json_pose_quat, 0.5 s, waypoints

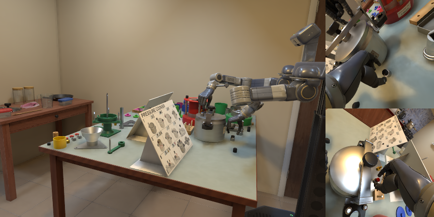R 577 -38 185, 4 3 -100, 40 92 4, 10, tips 15 29 125, 15 65 126, 7 42 73, -10 39 65, -22 40 58. L 382 -4 58, 0 0 -100, -99 15 0, 26, tips 15 -19 124, 15 -75 126, 7 -44 75, -10 -41 66, -21 -39 60. Base. Camera 369 1457 493, 32 -92 -21, -94 -33 4
{"right": {"position": [0.577, -0.038, 0.185], "rotation": [0.016, 0.202, 0.979, 0.017], "gripper": 0.010, "thumb": [0.015, 0.029, 0.125], "index": [0.015, 0.065, 0.126], "middle": [0.007, 0.042, 0.073], "ring": [-0.010, 0.039, 0.065], "little": [-0.022, 0.040, 0.058]}, "left": {"position": [0.382, -0.004, 0.058], "rotation": [0.000, 0.650, -0.760, 0.002], "gripper": 0.026, "thumb": [0.015, -0.019, 0.124], "index": [0.015, -0.075, 0.126], "middle": [0.007, -0.044, 0.075], "ring": [-0.010, -0.041, 0.066], "little": [-0.021, -0.039, 0.060]}, "base": [0.000, 0.000, 0.000]}

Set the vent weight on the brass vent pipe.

{"right": {"position": [0.578, -0.038, 0.207], "index": [0.015, 0.064, 0.126], "middle": [0.006, 0.044, 0.074], "ring": [-0.010, 0.039, 0.066], "little": [-0.021, 0.039, 0.060]}, "left": {"position": [0.381, -0.005, 0.035], "thumb": [0.015, -0.018, 0.124], "middle": [0.007, -0.044, 0.074]}}
